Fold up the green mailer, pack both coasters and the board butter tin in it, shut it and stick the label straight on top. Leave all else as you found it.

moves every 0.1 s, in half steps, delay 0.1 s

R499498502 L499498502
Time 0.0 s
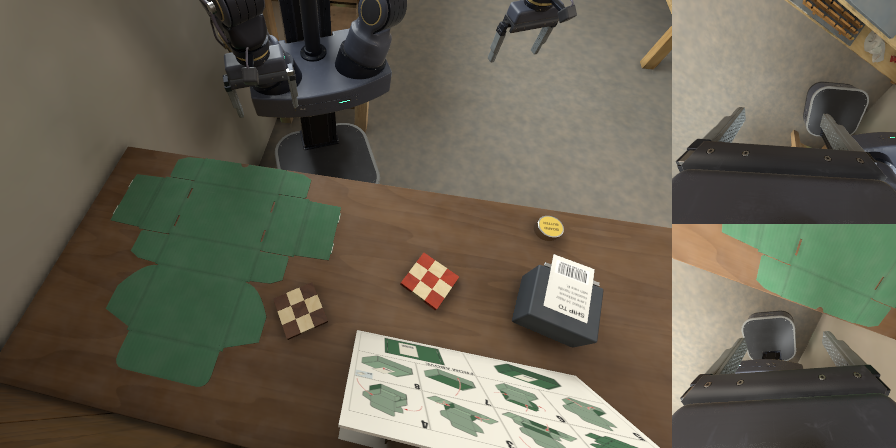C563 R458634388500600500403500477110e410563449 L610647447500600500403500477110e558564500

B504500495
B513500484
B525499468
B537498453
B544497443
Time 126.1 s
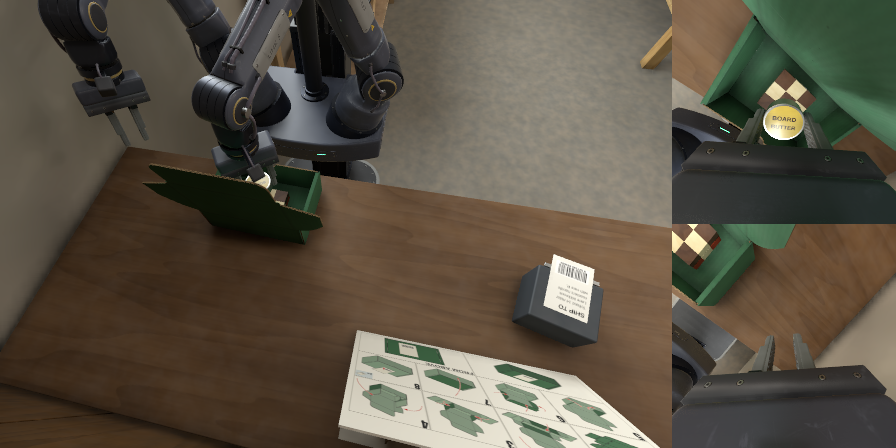C563 R389634367495597475421480442026e393564459 L452651348501600500408501462054e486567414

hold
L504498502499500502500
hold
hold
hold
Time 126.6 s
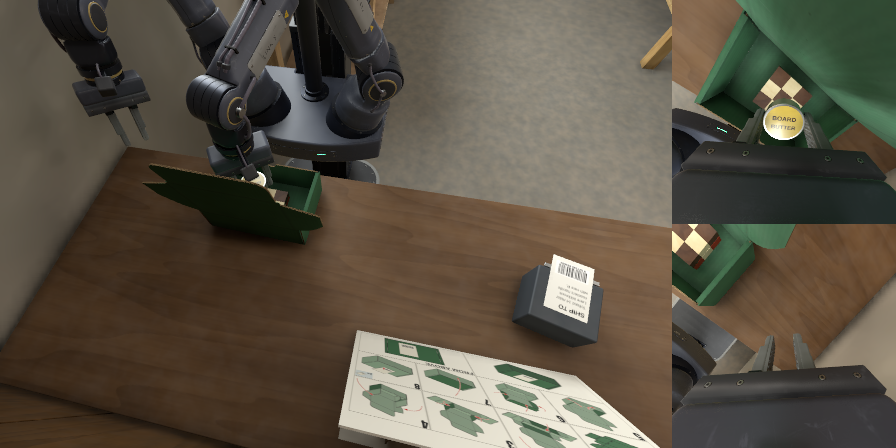C563 R389634367495597475421480442026e393564459 L452650348500600500408500462054e487567414

L504498502
L506498502
hold
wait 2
L502528501
L504558502
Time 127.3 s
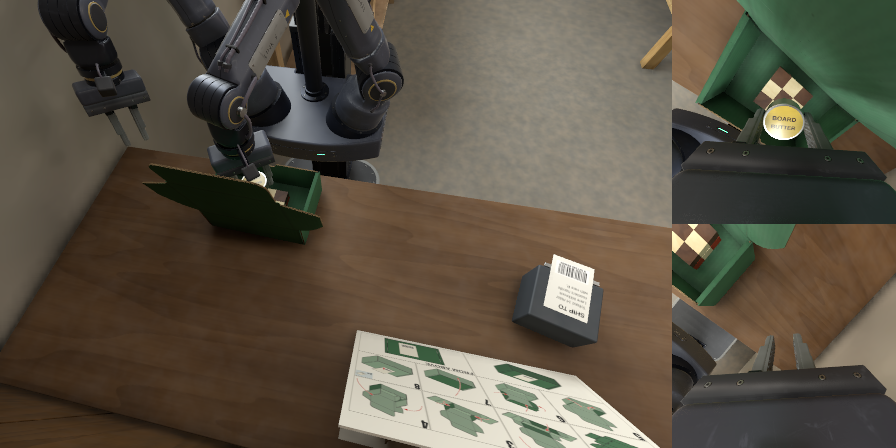C563 R389634367495597475421480442026e393564459 L452653348500600500408500462054e486567413

L503568503
L501564503498502499500
L502550501
L504534502500500500500
L503516503
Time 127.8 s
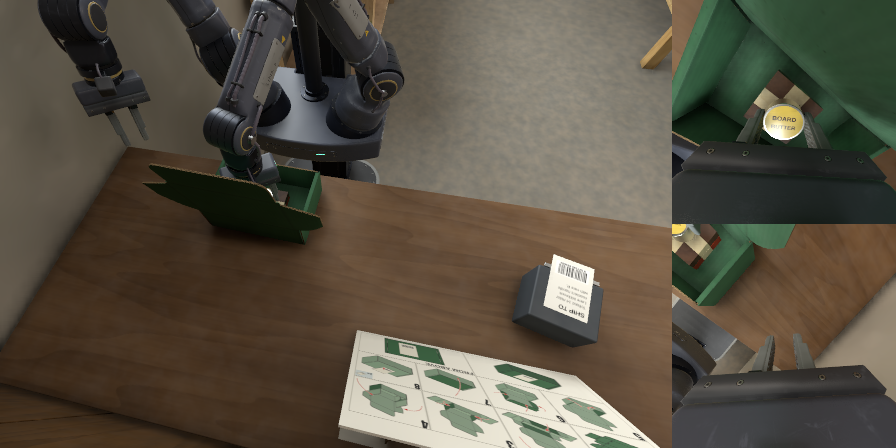C563 R389634367495597475421480442026e393564459 L452669348501600500407501462054e481570409

L502504501
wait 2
R502498501500500500540 L501498503500500500525
R502498501500500500540
R504498502500500500540
R504498502500500500540
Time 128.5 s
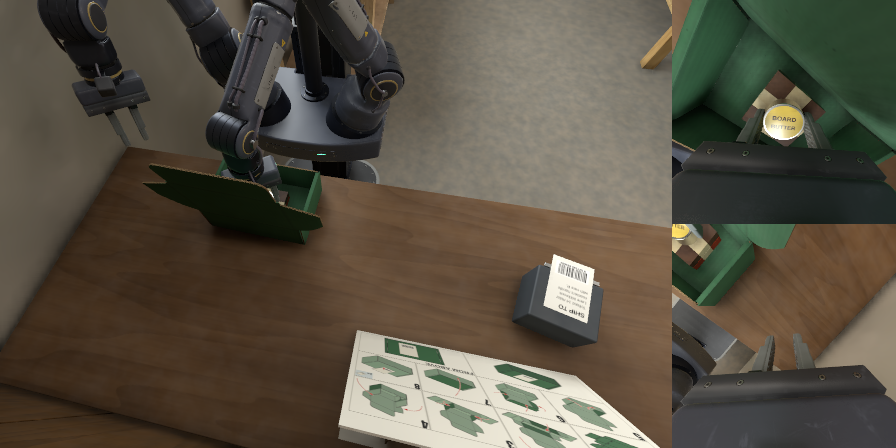C563 R389634367495597475421480442037e393564459 L452669348501600500407501462054e481570409

R503498503500500500540
R501498503500500500531
hold
hold
L502494501
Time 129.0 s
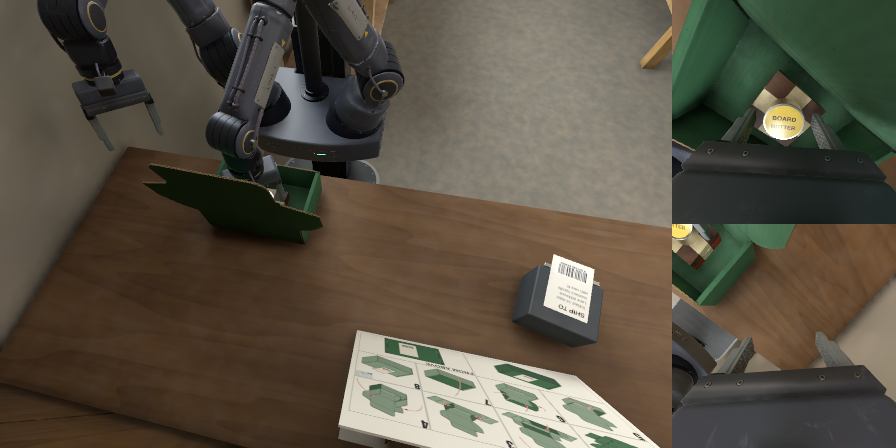C563 R389634367495597475421481442090e393564459 L452669348501600500407501462079e481570409

L502470501
R507496499499498502500 L502446501e514488519
R535476484498488506500 L504434502
R563456468495476511500 L509438504500504500500
R577448461495470513500 L542460509502522501500
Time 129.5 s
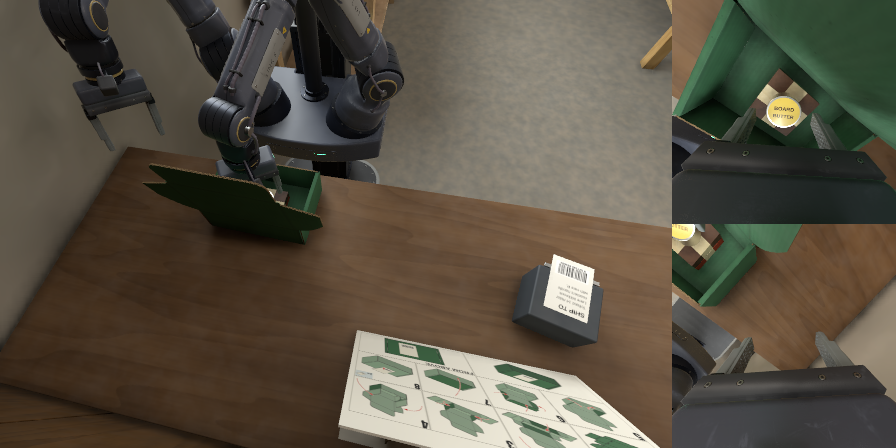C563 R396629364493596472428476435090e393564457 L453656349500600500407500463079e486567413

R575448462495470513500 L576486515502542501500
R577448461495468513500 L594494520502552501500
R575448462495470513500 L595496521504552502500
R573448461495470513500 L594498520504552500500
R575448460495468513500 L590498518503550499500
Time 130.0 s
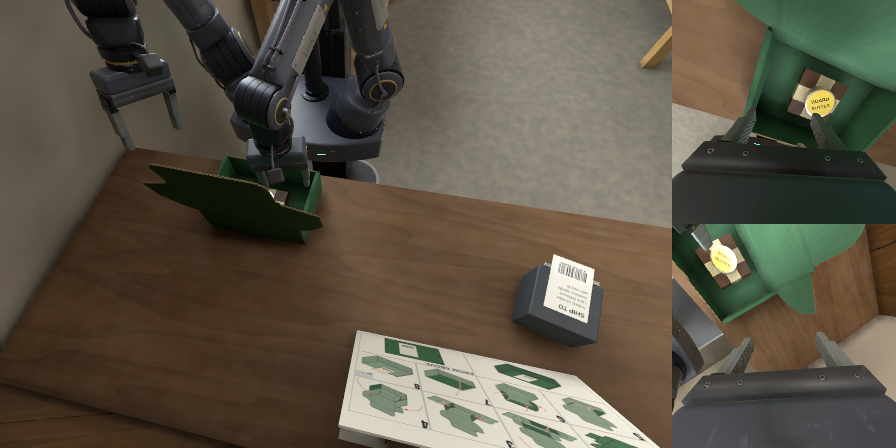C563 R414617354491594466450466420090e396562447 L474654353499600502400499503079e509560414

R575448462495468513500 L554498512501530498500e543494507
R573450461495470511500 L517498505501510498500e507500505
R571454456496476509500 Le496500500
R567464448497482507500
R554494438496488505500e545500441
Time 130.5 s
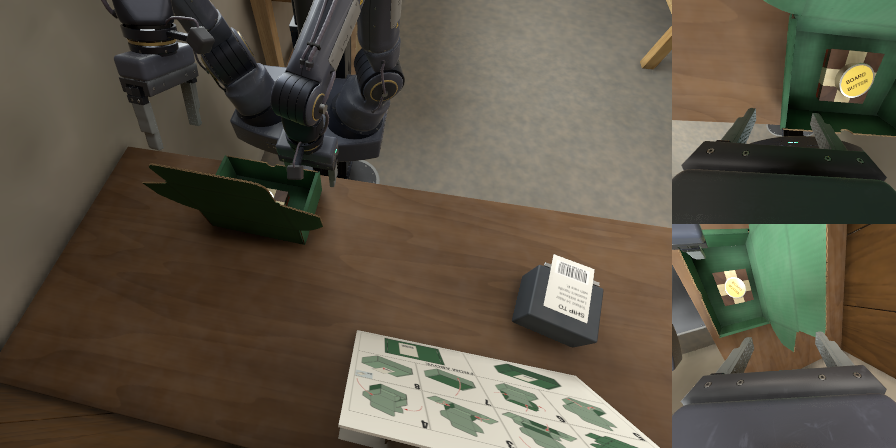C563 R434603342491591461477459412090e405561432 L483654354501600503403500522079e514559415

R532528433497496501500
R511560442
R494574456
R493550480
hold
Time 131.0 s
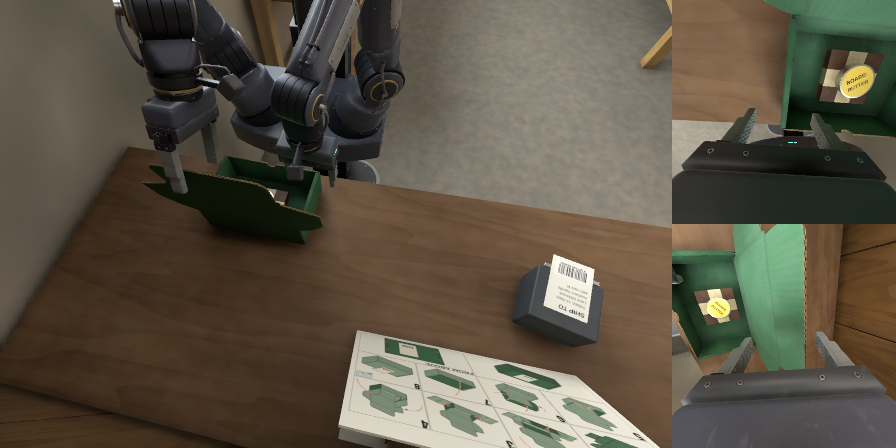C563 R440616326491591459480458411090e411562421 L483654354501600504402500522079e514559415

hold
R499498502
hold
hold
L499498502
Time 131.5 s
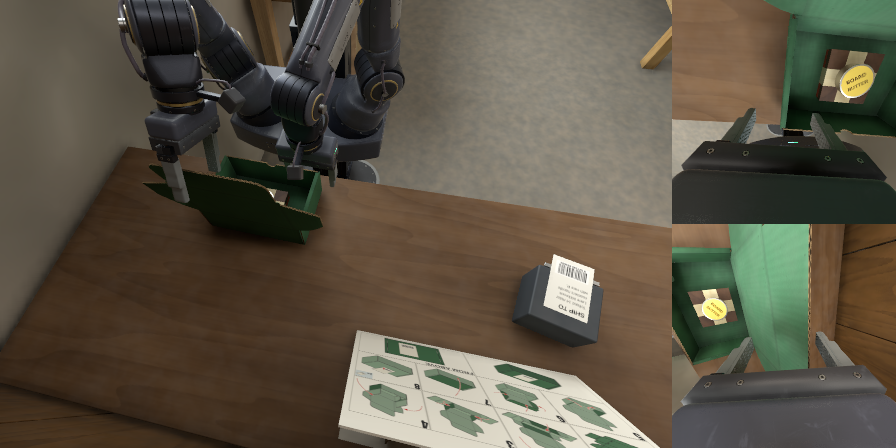C563 R440616326491591459480458411090e411562421 L483653354501600504402500522079e514559415

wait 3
L499500502499500502460
L499500502499500502460
L501498503500500500460
hold
L499498502500500500460
